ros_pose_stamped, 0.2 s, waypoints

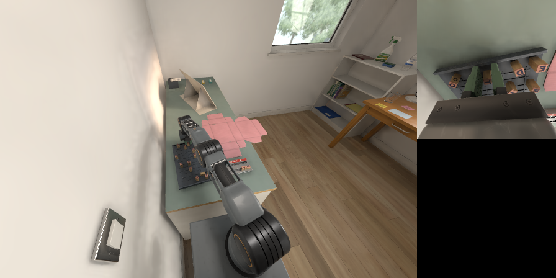R 699 159 36, 8 0 -100, 4 -100 0, 21. Base. Head -11 46. Camera 19 151 746, 68 -14 -72, -20 -98 0
pose: {position: {x: 0.6987, y: 0.1593, z: 0.0364}, orientation: {x: -0.999, y: -0.020, z: -0.039, w: 0.002}}
gripper: {position: 0.0210}
base: {forward: 0.0000, left: 0.0000, turn_left: 0.000}
head: {pan: -0.201, tilt: 0.800}

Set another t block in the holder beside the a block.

pose: {position: {x: 0.6992, y: 0.1594, z: 0.0361}, orientation: {x: -0.999, y: -0.020, z: -0.039, w: 0.002}}
gripper: {position: 0.0090}
head: {pan: -0.202, tilt: 0.798}
